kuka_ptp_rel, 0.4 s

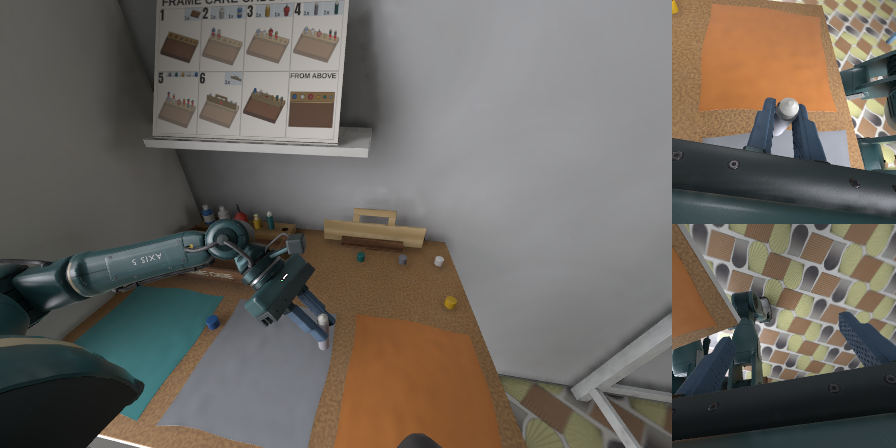R joints 97 96 -75 138 -73 105 -136, 255 -352 180, 0 1 -100, 0 -100 -1, 110. L joints 50 69 -54 131 -68 60 -47, 318 116 123, -8 -76 -65, -99 11 0, 19. Torso joints 324. Base. Head 18 33. Camera 114 28 472, 80 26 -55, 31 -95 0

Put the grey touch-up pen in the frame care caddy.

R: PTP_REL {A1 -0.11, A2 0.07, A3 -0.13, A4 0.07, A5 -0.17, A6 -0.17, A7 -0.05}
L: PTP_REL {A1 0.51, A2 4.00, A3 -0.34, A4 -4.20, A5 -2.54, A6 -6.34, A7 5.73}
L: GRIP(13.4)
SET_torso({t1 1.0})
